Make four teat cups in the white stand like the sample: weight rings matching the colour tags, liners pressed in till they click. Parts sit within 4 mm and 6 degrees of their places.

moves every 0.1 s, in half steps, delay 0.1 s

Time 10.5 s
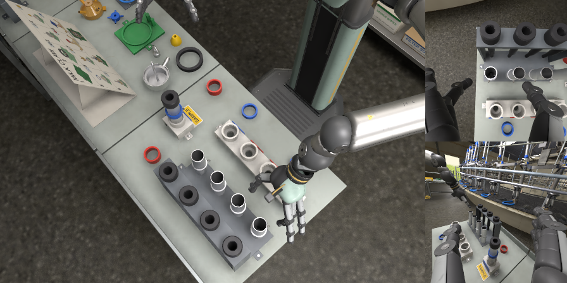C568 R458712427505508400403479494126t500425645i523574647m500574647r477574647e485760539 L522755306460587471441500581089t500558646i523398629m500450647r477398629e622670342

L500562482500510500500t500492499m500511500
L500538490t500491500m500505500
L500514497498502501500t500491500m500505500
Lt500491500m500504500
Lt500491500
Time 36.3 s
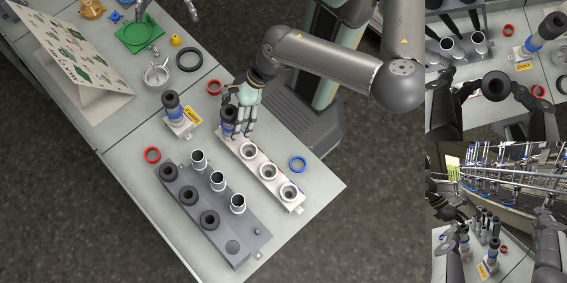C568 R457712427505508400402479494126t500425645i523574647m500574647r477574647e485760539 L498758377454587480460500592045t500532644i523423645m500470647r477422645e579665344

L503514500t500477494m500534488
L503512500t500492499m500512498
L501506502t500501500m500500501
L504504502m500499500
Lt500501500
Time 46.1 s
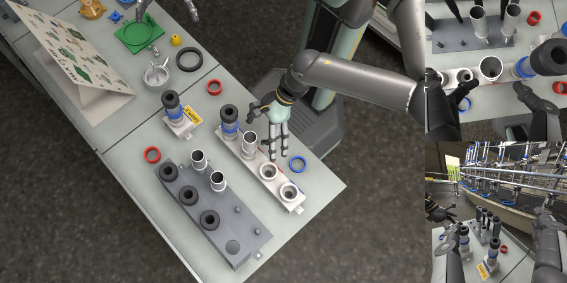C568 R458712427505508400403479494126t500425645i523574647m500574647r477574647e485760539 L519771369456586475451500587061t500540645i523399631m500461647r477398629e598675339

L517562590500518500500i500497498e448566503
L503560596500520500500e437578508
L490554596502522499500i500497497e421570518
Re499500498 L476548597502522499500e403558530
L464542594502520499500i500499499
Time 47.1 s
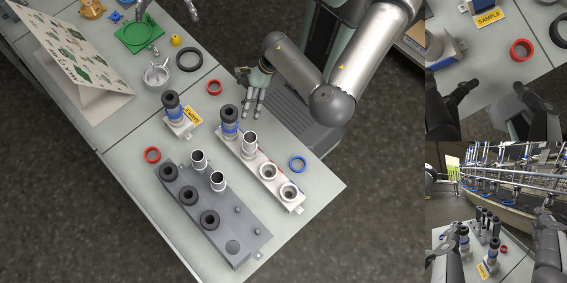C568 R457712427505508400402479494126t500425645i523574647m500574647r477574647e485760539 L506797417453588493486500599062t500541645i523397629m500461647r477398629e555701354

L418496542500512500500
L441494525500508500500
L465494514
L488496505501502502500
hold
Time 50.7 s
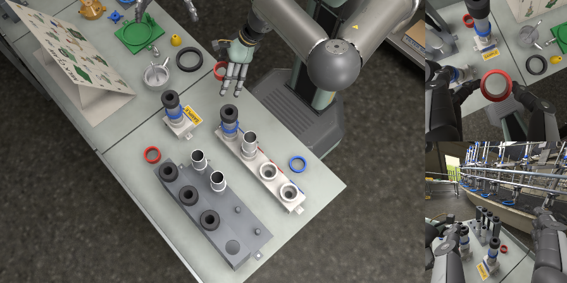C568 R457712428505508400402479494126t500425645i523574647m500574647r477574647e485760539 L495756411454588489477500597046t500533645i523419644m500469646r477416643e553665356

L547454409500486500500r500503501
L547472402499486498500r500505502
L543486398499486498500
L537506397500488500500
L533522398500488500500
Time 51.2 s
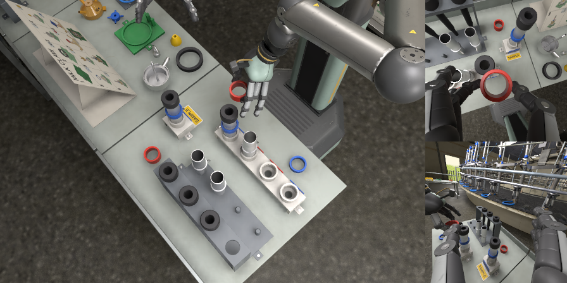C568 R458712427505508400402479494126t500425645i523574647m500574647r477574647e485760539 L506746386456588483465500594046t500533645i523422645m500469646r477421644e582659345

L525536404498488501500
L517544416498490501500
L510540440
L504528463500496500500
L501512486
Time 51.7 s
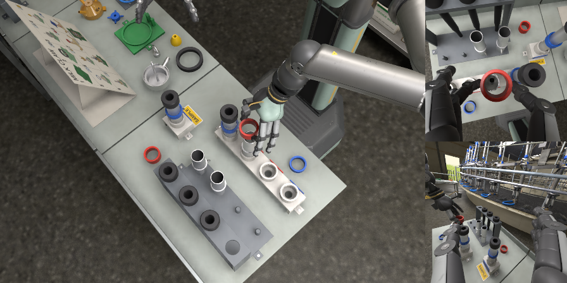C568 R458712427505508400402479494126t500425645i523574647m500574647r477574647e485760539 L512756362457588480457500590046t500533645i523422645m500469646r477422645e603672339

L502500499
hold
hold
hold
hold
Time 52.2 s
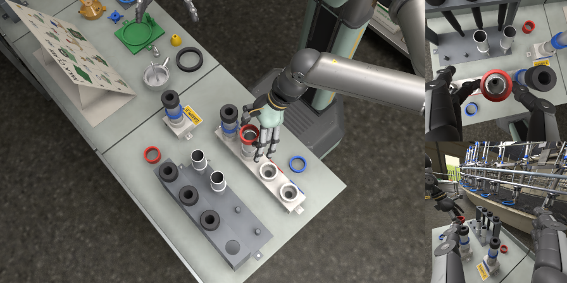C568 R458712427505508400402479494126t500425645i523574647m500574647r477574647e485760539 L512757360458588479456500590046t500533645i523422645m500469646r477422645e604673339

hold
L500496503
hold
L501496504
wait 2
L501498502
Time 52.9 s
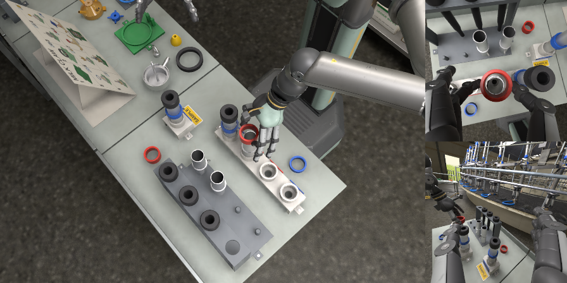C568 R458712427505508400402479494126t500425645i523574647m500574647r477574647e485760539 L512757360458588479456500590046t500533645i523422645m500469646r477422645e604673339

L505504503
L509512508
L509518508
L507518505
L504522502
L503530500
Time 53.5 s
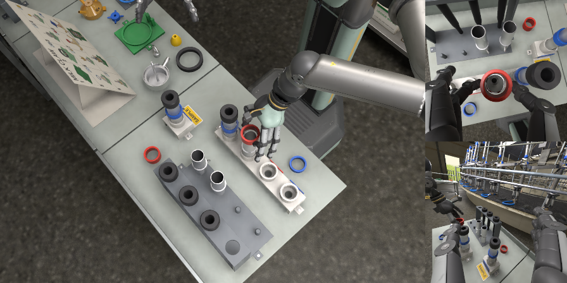C568 R458712427505508400402479494126t500425645i523574647m500574647r477574647e485760539 L513761361458588479456500590046t500533645i523422645m500469646r477422645e604675339

L503544503
L503560503
L503560503
L503546500
L501526502t500487497m500520495
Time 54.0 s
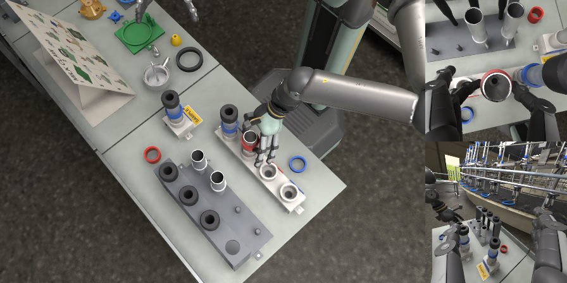C568 R458712427505508400402479494126t500425645i523574647m500574647r477574647e485760539 L513774361458588479456500590046t500533645i523422645m500469646r477422645e602683338

L501512502t500501500m500501500
L503504503m500499500
hold
Lt500500499
Lt500501500m500499500
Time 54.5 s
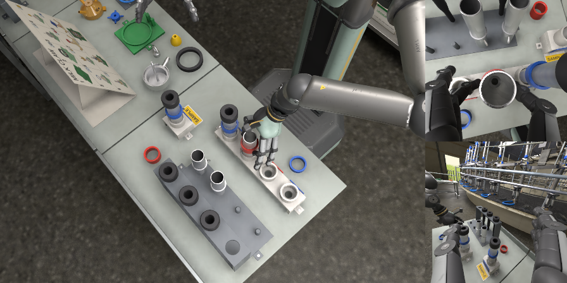C568 R458712427505508400403479494126t500425645i523574647m500574647r477574647e485760539 L513779361458588479456500590051t500535645i523422645m500467647r477422645e602685338

Lt500505500i500498499m500496500r500498499
Lt500507500i500488494m500493500r500488494
Li500483491m500494500r500483491
Lt500503500i500486492m500497500r500486492
L501496502i500488491r500488491
L501484502i500492493r500492493
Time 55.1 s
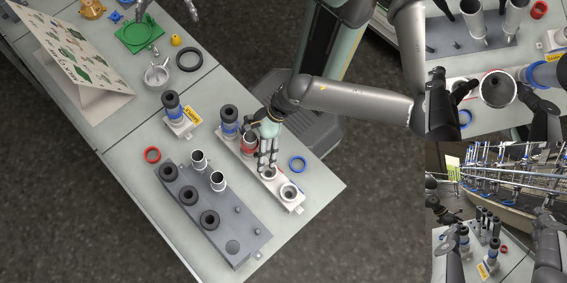C568 R458712427505508400402479494126t500425645i523574647m500574647r477574647e485760539 L513779361458588479456500590063t500541644i523407637m500460647r477407637e602685338

L501466502i500493494r500492494e496476498
L501440502i500495496
L499418498
L494416479500496500500
L486426457499492498500
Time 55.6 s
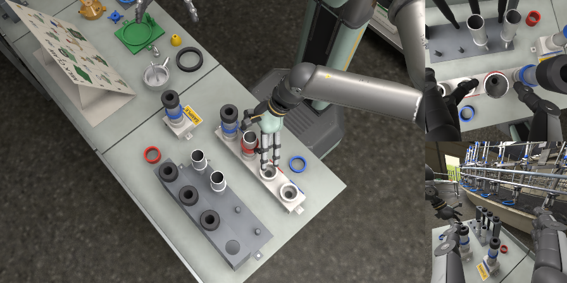C568 R458712427505508400402479494126t500425645i523574647m500574647r477574647e485760539 L513767361457588479456500590063t500541645i523398629m500460647r477398629e603678339

L474442433498488501500
L463460417498486501500
L460476406498484501500e481484502
L458482408498484501500e476486502
L456488409498484501500
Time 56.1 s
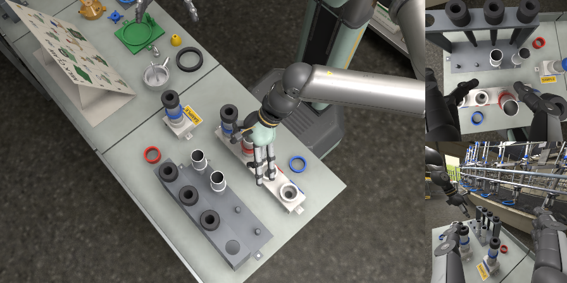C568 R458712427505508400402479494126t500425645i523574647m500574647r477574647e485760539 L505753342460588474446500584063t500541645i523397629m500460647r477398629e603672339

L456492409498486501500
L455496407497486503500
L454498409497486503500
L455500413497486503500
L460500419498488501500
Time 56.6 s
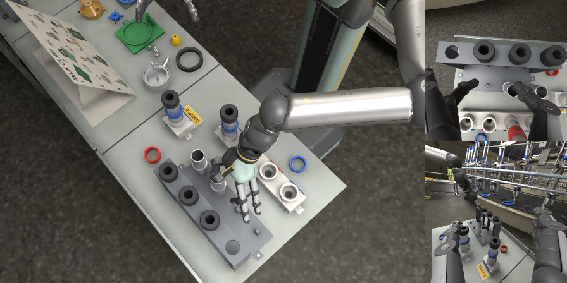C568 R458712427505508400402479494126t500425645i523574647m500574647r477574647e485760539 L493751316462587468435500576063t500541645i523397629m500460647r477398629e592672340

L470498442498492501500
L481498464
L495498484498498501500
hold
hold
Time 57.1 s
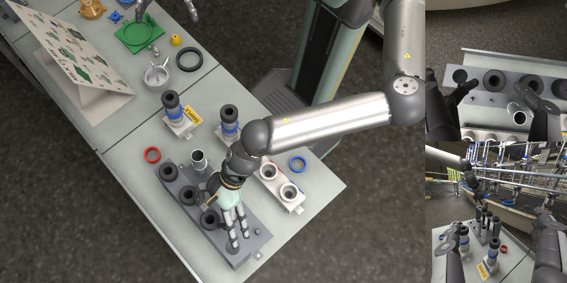C568 R458712427505508400402479494126t500425645i523574647m500574647r477574647e485760539 L486752302464587465430500572063t500541645i523397629m500460647r477398629e583674341

L501498502
L500502500
L497518497
L496536493t500498500m500502500
L498546494t500495500m500505500
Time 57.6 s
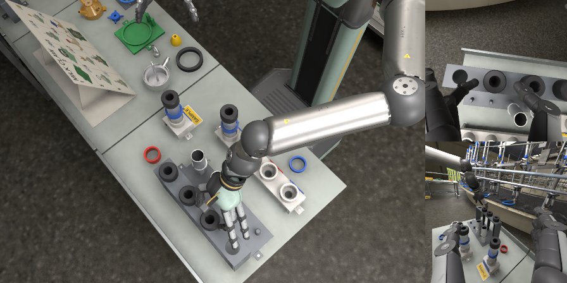C568 R458712427505508400402479494126t500425645i523574647m500574647r477574647e485760539 L485753302464586465430500572063t500541645i523397629m500460647r477398629e583675341

L500542500t500491500m500509500
L503524503t500489500m500511500
Lt500497500m500504499
Lt500492499i500503503m500514497r500503503
Lt500484496i500506505m500526492r500506505
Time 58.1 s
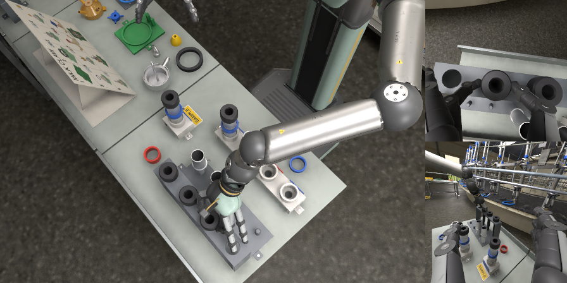C568 R458712427505508400402479494126t500425645i523574647m500574647r477574647e485760539 L485762301464586465430500572049t500534645i523397629m500467647r477398629e581679341

L501496502t500479494i500506505m500531489r500506505
L501482502i500506505m500529490r500506505
L501464502t500477493i500506505m500531489r500506505
L501434502t500478494i500506505r500506505
L501410502i500506504r500506504
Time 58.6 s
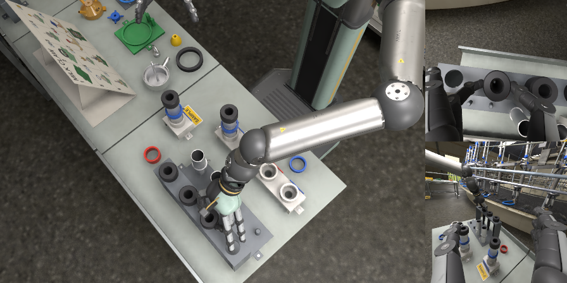C568 R458712427505508400402479494126t500425645i523574647m500574647r477574647e485760539 L485759301464586465430500572040t500531644i523405635m500473645r477405636e582677341

L503396503i500504503e496450508
L503392503t500483495i500503502m500526491r500503502e496446511
L501392502t500486496i500504502m500522493r500504502e493448514
L501396502t500489497i500501501m500518494r500504503
L501412502t500491498i500502501m500514496
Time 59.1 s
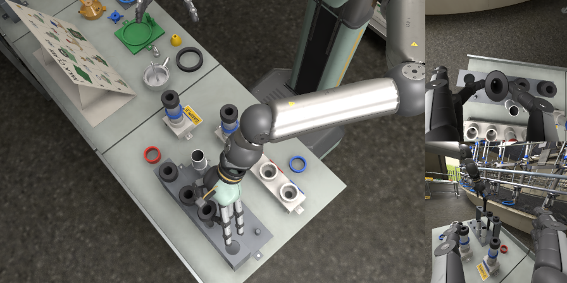C568 R458712427505508400403479494126t500425645i523574647m500574647r477574647e485760539 L485732301464586465430500572035t500528644i523412641m500475645r477412640e583664343

L502432506t500493499i500503502m500512497r500503501
L512454524500502500500t500494499i500502501m500510498r500498499
L524468548500506500500t500494499i500502501m500509498r500498498
L537476570500508500500t500495499m500508498r500501500
L545482587500510500500i500502501m500508498r500499499
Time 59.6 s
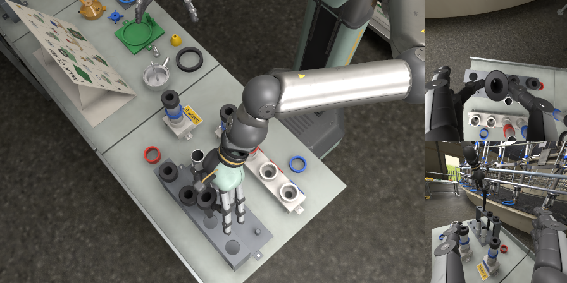C568 R457713427505508400402479494126t500425645i523574647m500574647r477574647e485760539 L487716306463586466432500573037t500529644i523415642m500474646r477412641e586657345

L549486597500512500500t500495499m500508498e552474504
L548490600500514500500i500502501e551458512
L547494601502514499500t500493498m500511497e546468512
L547498598502514499500m500512497e539484507
L546502597502514499500t500492498i500501500m500513497e537480511
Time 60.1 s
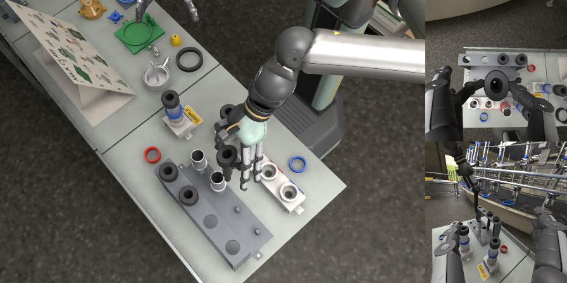C568 R458712427505508400403479494126t500425645i523574647m500574647r477574647e485760539 L499713331459586469440500580039t500530645i523417643m500473646r477416643e601650346

L546504597502514499500t500489498m500515496e533478512
L546506597502512499500i500502501m500516496
L544508588502510499500i500503501
L532508564t500490498m500515496
L519506542500504500500t500492498m500514497
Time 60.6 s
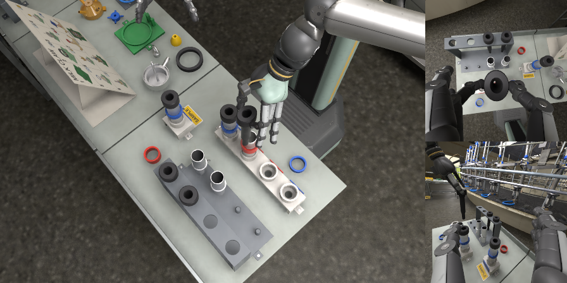C568 R458712427505508400403479494126t500425645i523574647m500574647r477574647e485760539 L511714356457586474449501586038t500529645i523419644m500473646r477416643e609647348

L508502519t500493498i500502501m500512497
Lt500494499m500510498
Lt500495499i500501500m500509498
Li500498499m500508498r500495497
L504500502t500496499i500496498m500507498r500494496
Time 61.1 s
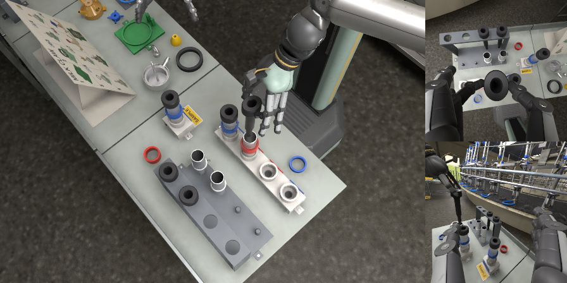C568 R458712427505508400402479494126t500425645i523574647m500574647r477574647e485760539 L513715361456586475451501587039t500529645i523423645m500472647r477416643e610646348

L506512501i500495498r500493496
L506532498t500495499i500496498m500509498
L504562499t500493498i500499499m500511497e490524488
L503586500t500492498i500502501m500513497r500500499e483534483
L501602502t500491498m500514497r500503502e478544479
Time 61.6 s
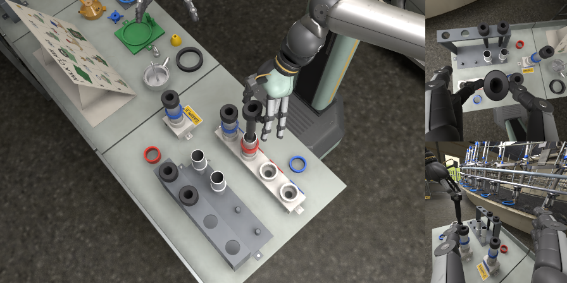C568 R458712427505508400402479494126t500425645i523574647m500574647r477574647e485760539 L513723361456586475451501587040t500530645i523418643m500472647r477409639e609649347

L503606503501500502500t500489497i500501501m500518495r500504502e476550481
L503598503t500480493i500498499m500531488r500504503e478548482
L503586503t500473490i500499500m500541481r500503502
L503572503t500472489i500501500m500542480r500503502
L503562503i500503501r500501500
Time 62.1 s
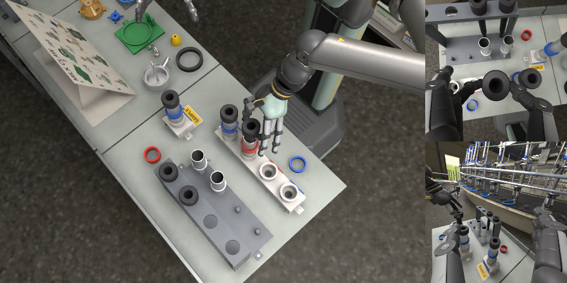C568 R458712427505508400402479494126t500425645i523574647m500574647r477574647e485760539 L513750361456586475451500587040t500529645i523418643m500472647r477414641e603662342

L503550500r500501500
L504542499i500502501r500501500
L506534498t500471489m500544479r500504502
L512538498t500469488m500546477r500504502
L510538497t500465485m500550473r500504502
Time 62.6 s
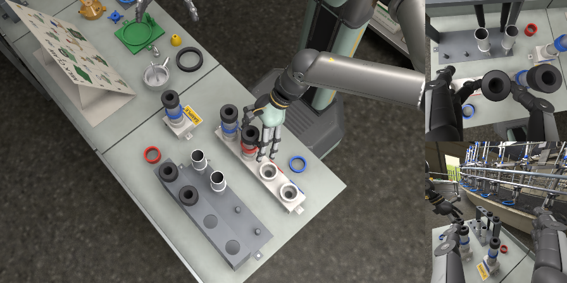C568 R458712428505508400403479494126t500425645i523574647m500574647r477574647e485760539 L513761361455585474451500587041t500530644i523422645m500471646r477416643e602669340

Lt500462483m500553469r500503501
Lm500554469r500503501
Lt500462483m500555469
L510532497
L509520498
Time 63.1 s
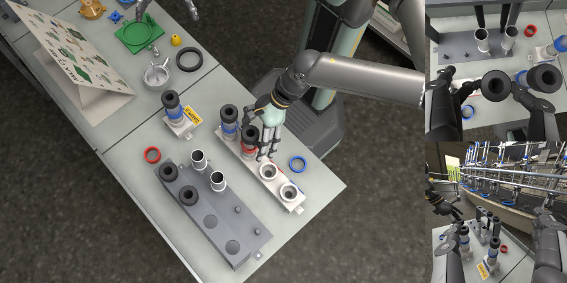C568 R458712428505508400402479494126t500425645i523574647m500574647r477574647e485760539 L513761361454585474451500587042t500530644i523422645m500470645r477422645e602670340

L504506499e487490503
L503496500502496496500
L503486503500494497500t500462484m500554470
L501480504502492499500t500465486m500552472
L501478504500492500500t500467487m500550474
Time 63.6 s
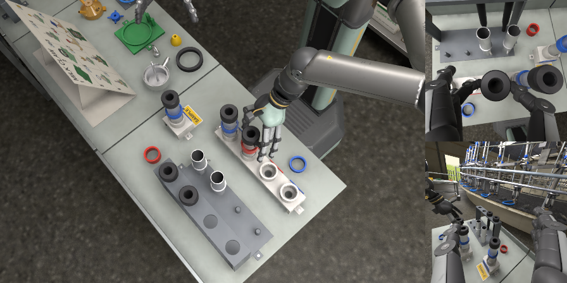C568 R457713427505508400402479494126t500425645i523574647m500574647r477574647e485760539 L513760361457586474449501586044t500531644i523422645m500469647r477422645e599667340

Lt500468488m500549476
L503490503t500468489m500548477
Lt500469489
L501496502m500547478
hold
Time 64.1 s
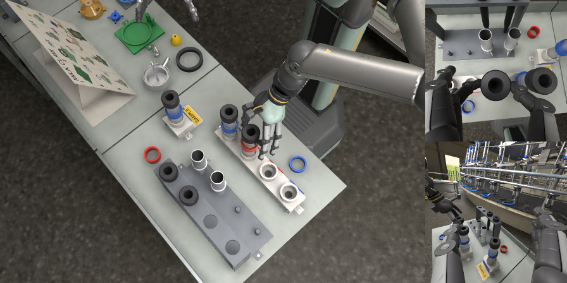C568 R458712427505508400403479494126t500425645i523574647m500574647r477574647e485760539 L513758361458586472446501584045t500531644i523422645m500469647r477422645e598665341

hold
L503506503
L503514503t500477493m500536486
L501512502t500492498m500513497
L501506502t500501500m500500501
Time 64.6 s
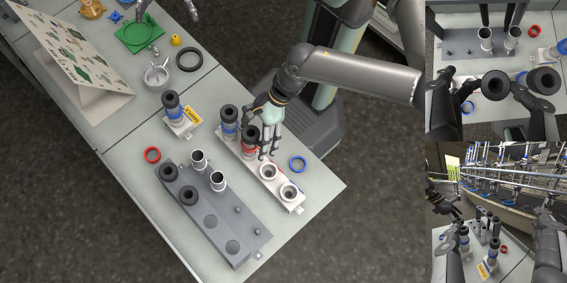C568 R458712427505508400402479494126t500425645i523574647m500574647r477574647e485760539 L513760361458586472446501584045t500532644i523422645m500468647r477422645e597666341

Lm500500501
Lt500501500m500501500
Lm500500499
Lt500502500m500498499
Lt500507500i500492496m500494499r500492496
Lt500508500i500486492m500494499r500484491
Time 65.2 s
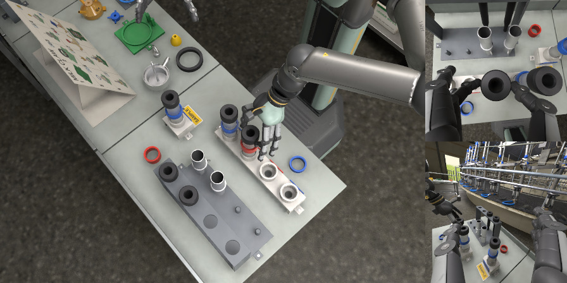C568 R458712427505508400402479494126t500425645i523574647m500574647r477574647e485760539 L513761361458586472446501584051t500534644i523422645m500466647r477422645e597667341

L503500500t500508501i500486492m500496500r500483490
L503500500t500503500i500487491m500499500r500485490
Li500489492r500489492
Lt500499500i500491493
Lr500496497
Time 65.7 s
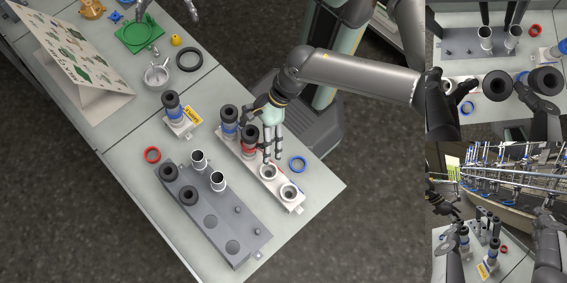C568 R458712427505508400402479494126t500425645i523574647m500574647r477574647e485760539 L513761361458586472446501584063t500542645i523405634m500461647r477402633e597667340

Li500496497
L501490502
L501476502r500499499
L496470495500496500500
L487478487500492500500
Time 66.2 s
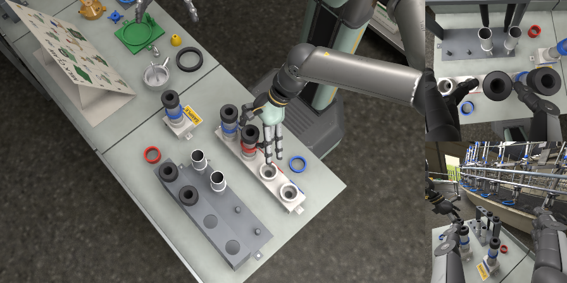C568 R458712427505508400402479494126t500425645i523574647m500574647r477574647e485760539 L513759361458586472446500584062t500541645i523397629m500461647r477399631e598666341

L468494474502484499500r500498498
L454512460502472499500e435494509
L445524452502464499500t500497500m500503500
L448528452502462499500t500495500m500505500
L451530452502462499500m500505500r500498498
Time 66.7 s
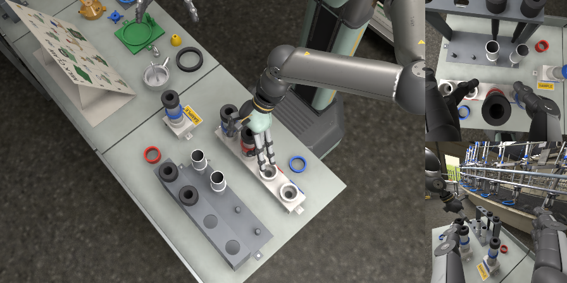C568 R458712427504508400402479494126t500425645i523574647m500574647r477574647e485760539 L504759352465587466430500572062t500541645i523397629m500461647r477399631e586664343

L451528450502464499500m500505500
L456526453502470499500t500487498i500504503m500520496r500501500
L468520461500478500500t500498500i500500499m500501500r500498498
L481512477498488501500i500499499r500496496
L494502492498496501500r500497498
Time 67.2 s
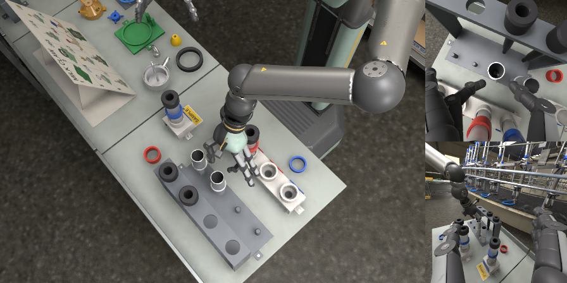C568 R457712427505508400402479494126t500425645i523574647m500574647r477574647e485760539 L491767339477588459412500548038t500531644i523400631m500475645r477402633e569669346

Lr500497498
Lr500496497
Lr500498498
L499504493
L495512484
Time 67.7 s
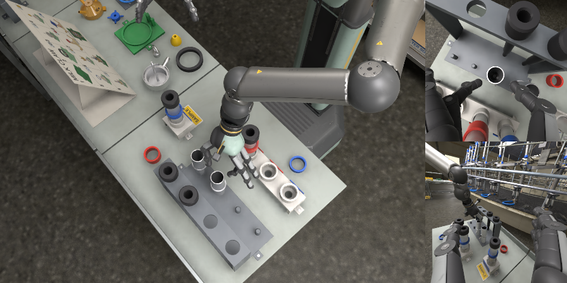C568 R458712427505508400402479494126t500425645i523574647m500574647r477574647e485760539 L490767338478588458411500546050t500535645i523397629m500467647r477398630e568670347

L492524481
L493538482
L497542490t500497500m500503500
L500536497t500493500m500507500
L503524500t500495500m500506500e490510503
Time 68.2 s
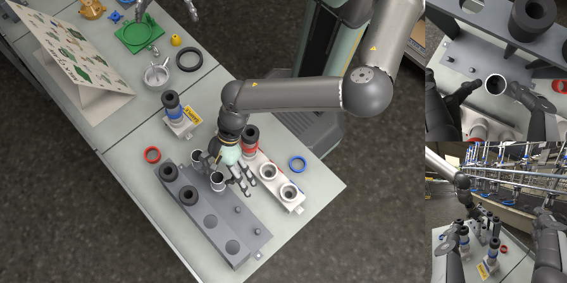C568 R458712427505508400402479494126t500425645i523574647m500574647r477574647e485760539 L488775334478588458411500546049t500534645i523397629m500467647r477398629e566675347

L503510503t500495500m500505500
L501500502t500495500m500505500
Lt500495500
Lt500491498i500502502m500514496r500502502
L503492500t500482494i500506505m500529489r500506505
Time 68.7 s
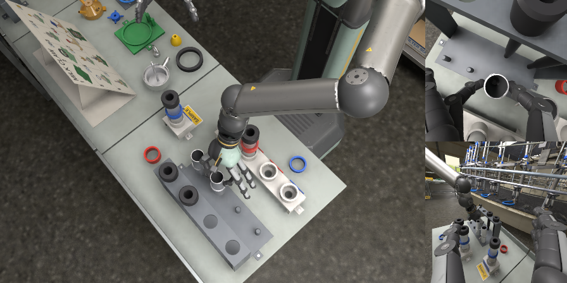C568 R458712427505508400402479494126t500425645i523574647m500574647r477574647e485760539 L488778334478588458411500546037t500528645i523397629m500473647r477398629e565676347

L503478500t500476490m500538482
L501456502t500478491i500506505m500535484r500506505
L503438503t500477492i500506505r500506505
L511436504500506500500t500479493i500506505m500533486r500506505
L527446501500516500500i500507505r500507505
